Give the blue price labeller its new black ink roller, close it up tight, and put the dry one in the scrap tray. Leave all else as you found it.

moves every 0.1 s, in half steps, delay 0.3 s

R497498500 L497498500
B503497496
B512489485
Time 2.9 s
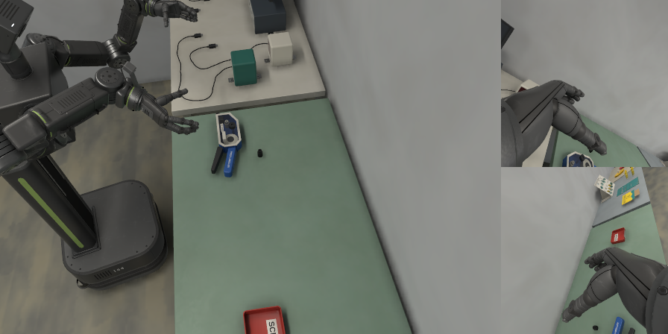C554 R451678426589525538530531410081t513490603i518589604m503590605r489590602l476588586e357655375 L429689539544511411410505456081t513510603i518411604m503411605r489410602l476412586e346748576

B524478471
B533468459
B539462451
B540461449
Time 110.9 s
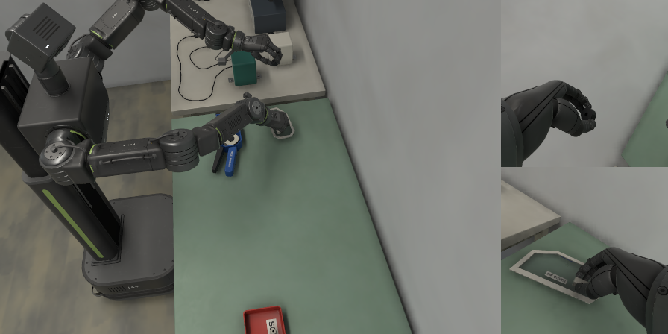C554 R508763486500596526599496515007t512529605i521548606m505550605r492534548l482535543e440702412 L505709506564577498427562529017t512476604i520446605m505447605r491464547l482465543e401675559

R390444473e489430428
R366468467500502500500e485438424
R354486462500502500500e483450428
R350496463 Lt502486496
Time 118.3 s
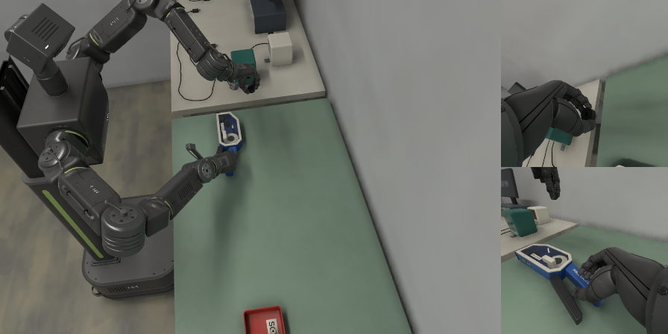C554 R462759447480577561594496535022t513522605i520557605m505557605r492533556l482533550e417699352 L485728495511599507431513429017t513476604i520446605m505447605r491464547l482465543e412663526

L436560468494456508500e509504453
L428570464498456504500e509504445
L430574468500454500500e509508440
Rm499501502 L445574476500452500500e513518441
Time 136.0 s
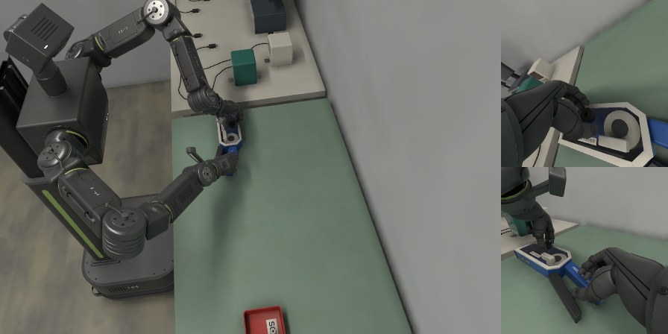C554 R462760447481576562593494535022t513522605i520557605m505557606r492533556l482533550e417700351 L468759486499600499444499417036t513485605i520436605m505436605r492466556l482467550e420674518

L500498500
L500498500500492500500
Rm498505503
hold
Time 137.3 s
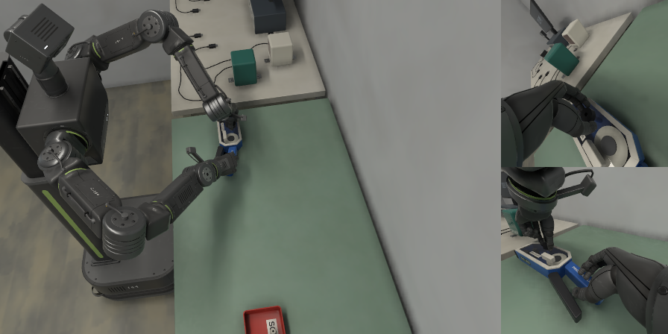C554 R462760447481576562593494535023t513522605i520557605m505557605r492533556l482533550e417700351 L468758486500600500484500401022t513478605i520443605m505444605r492466556l482467550e420673507

L500502500498528501500i500504500m500500499e503504531
L501502502498552501500t500495499i500500499m500504499
L501500502497584500500t500489497i499503498m500507498r500500498l501500499
L498500501499610498500t500487497i499504499m500507498l501500498e484478577
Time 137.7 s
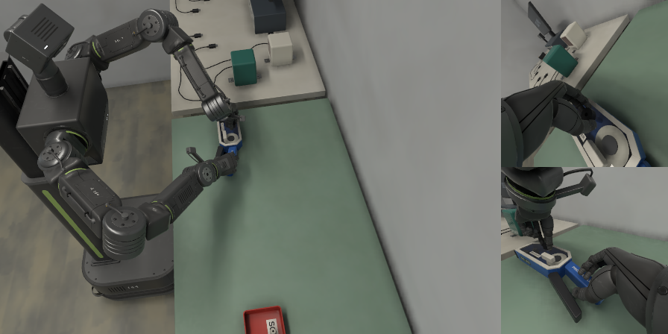C554 R462760447481576562593495535023t513522605i520557605m505557605r492533556l482533550e417700351 L468758486499600500478500402020t513479605i520446606m505445605r492466556l482467550e420673509

L497500500500628500500t500487497i499504499r500500497e485504618
Rm498504503 L497500500500636500500t500486496i499504499m500507498l501500498e483530643
L498500501498640501500t500485495i499505498m500508497r500500498l500500498e476548654
L498500501497640500500t500484495i499506498r500500498l500500498
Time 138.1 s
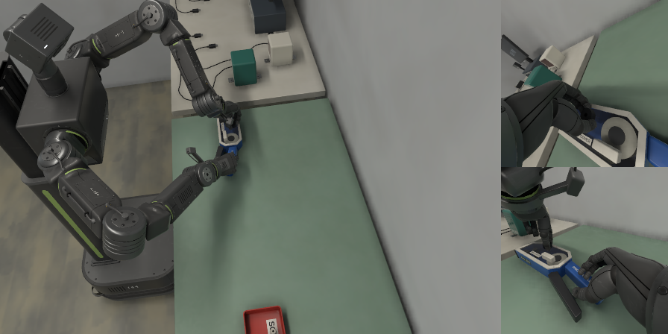C554 R462760447481576562593495535023t513522605i520557605m506558605r492533556l482533550e417700351 L468758486499600500425499433017t514476605i520447605m505446605r492466553l482467548e418671520

L498500501499642498500m499509496r500500498l500500498e460548629
L497500503499640498500r500500498
L498502504499630498500r500500498l500499498
L498500504497620500500
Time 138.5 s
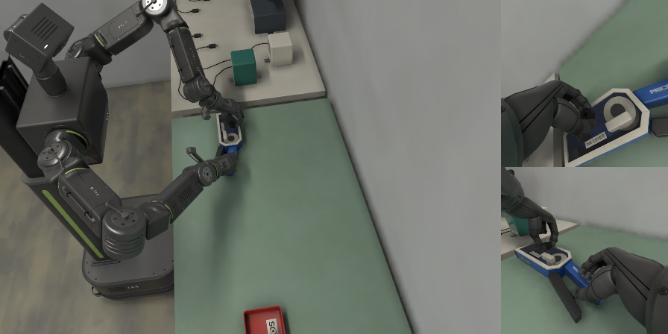C554 R462760447481576562593494535022t513522605i520557605m505557605r492533556l482533550e417700351 L468758485498600501400498504017t514476604i519447605m505447605r492466551l482467545e414677543

L501500504496610498500t499485496r500499498e485534541
L503500503496604498500
L504500502496604498500
Rm499504502 L504500502496610498500
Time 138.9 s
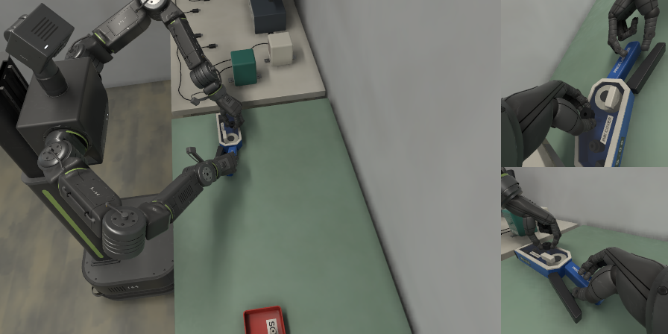C554 R462760447481576562593494535022t513522605i520557605m505557606r492533556l482533550e417700351 L467758486498600502420497559016t514475604i520447605m505446605r492466549l482466544e409681552

L503500503496622501500
L501500502496634501500t498485495i500505499r499499499l500499499e537592463
L498500501494640502500
L497500500494630502500e553544418
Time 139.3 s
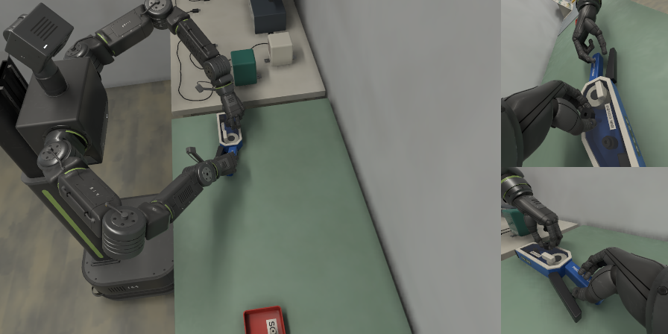C554 R462760447481576562593494535023t513522605i520557605m505557606r492533556l482533550e417700351 L468758486501600503466497594017t514476605i520447605m505446605r492465548l482466544e410696557

Re506502508 L496500498495612504500e548512412
Rm498503502 L497500497497580503500e537494426
hold
hold
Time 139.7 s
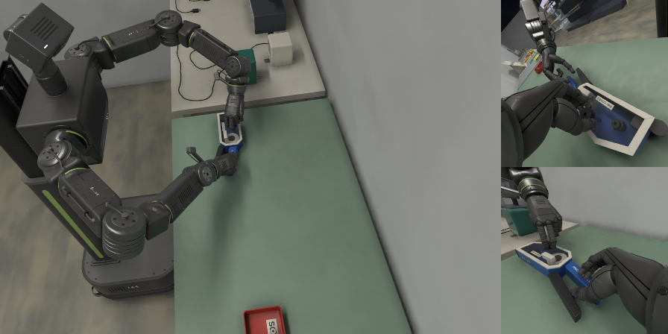C554 R462760447481576562593495535023t513522605i520557605m505557605r492533556l482533550e417700351 L468758486501600501535498593016t513475604i520447605m505446605r491465547l482465543e418704546

L499500498498508501500
hold
hold
Rm499503502
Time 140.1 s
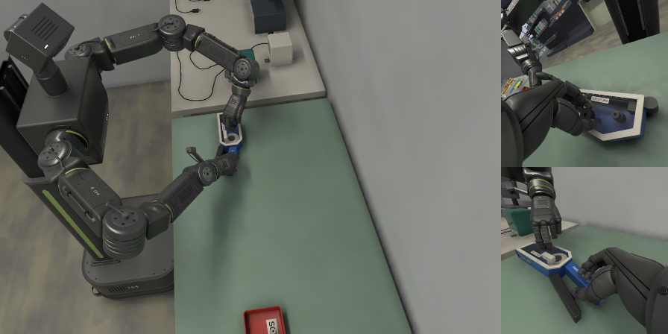C554 R462760448481576562593494535023t513522605i520557605m505557605r492533556l482533550e417700351 L468758486501600500553499585017t513476605i520448605m505446605r491465547l482465543e420703541

Li499504499r500499500
L499500498501498502500t499493498i499502499m500504498
Lt500501500i501500500m500500501r500501500
L499500498501496502500i500499500m500499500r500501500
L499500498500494500500t500501500i500498500m500498500
L499500498500480500500t500501500i500497500m500497500
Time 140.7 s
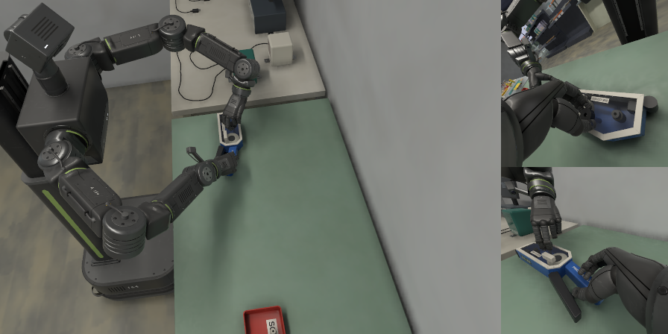C554 R462760447481576562593494535023t513522605i520557605m505557605r492533556l482533550e417700351 L468758486501600500553499585018t513477605i520447605m505446605r491464547l482465543e420703541

L498500501500460500500t500503500i500496500m500496500e483488533
L498500501500428500500t500507500i500492501m500492500r500501502l500501501
L498500501500398500500r500501505l500502505
L498498501500376500500t500504500i500495500l500501503e450448574
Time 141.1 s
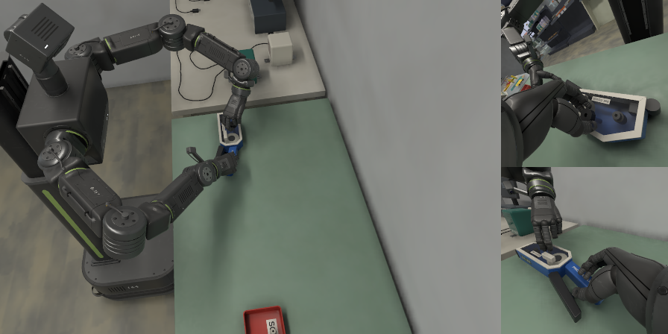C554 R462760447481576562593494535023t513522605i520557605m505557605r492533556l482533550e417700351 L468758486501600501545499589024t513480605i520444605m505443605r491465547l482465543e419702543

L498498501497364500500t500501500
L499496498496372498500r500500502l501500501e464396523
L497498497496388498500
L496498495496406498500r500500502
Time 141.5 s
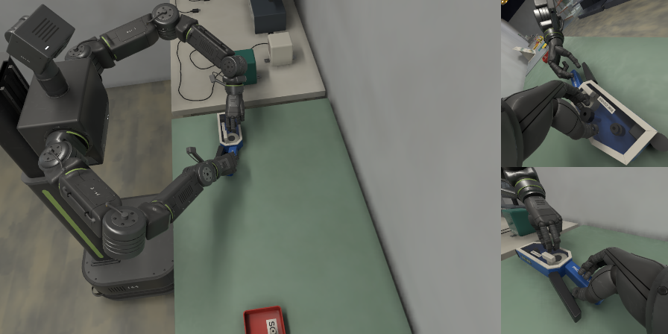C554 R462760447481576562593495535023t513522605i520557605m505557605r492533556l482533550e417700351 L468759486500600503486497599036t513486605i520437605m505436605r491466552l481466546e412695553

L497498500497416500500r500500502l500500501e495356399
Rm498502502 L497496503497426500500l500500501e495386405
L498496504498436501500l500500501e496438443
L497498503497442500500r500500501l500500501e499494496
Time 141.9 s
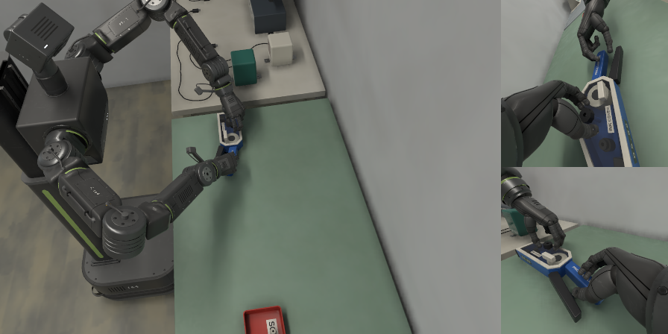C554 R462760447481576562593495535023t513522605i520557605m505557605r492533556l482533550e417700351 L468759485500600501434499576036t513486605i520437605m505436605r491466554l482467547e410675547

Rm498502501 L501498502499444498500l500500501e504530526
L503498500500444497500l500500501e509548535
L503498500500424497500e516566534
Rm499502502 L503498500500398497500
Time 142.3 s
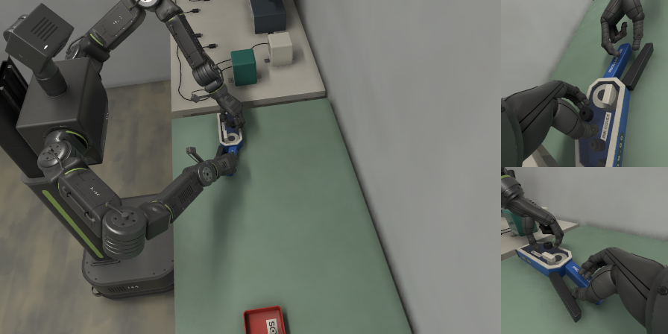C554 R462760447481576562593494535023t513522605i520557605m505557605r492533556l482533550e417700351 L467759486499600501413498550036t513486605i520437605m505436605r492466555l482467549e409669542

L501498502500374497500l501500501
L500498500500364497500e543516424
L499498498500360497500e543504400
L499498498502358499500e538490378
